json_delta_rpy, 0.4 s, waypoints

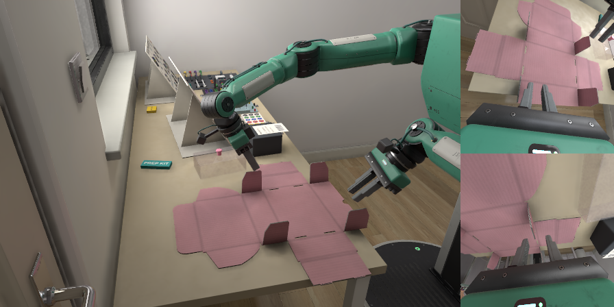R 687 -114 98, -45 4 -89, -1 -100 -4, 36. L 477 100 97, 61 -21 -77, -8 -97 21, 18. Base. Camera 930 759 625, -17 -86 -48, -98 21 -3

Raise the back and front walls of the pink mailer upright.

{"right": {"position": {"x": 14.2, "y": -0.1, "z": -44.7}, "rotation": {"roll": -2.1, "pitch": 1.3, "yaw": 0.7}, "grip": 0.37}, "left": {"position": {"x": -2.7, "y": 8.1, "z": -0.1}, "rotation": {"roll": 2.9, "pitch": -15.6, "yaw": 2.8}, "grip": 0.22}}
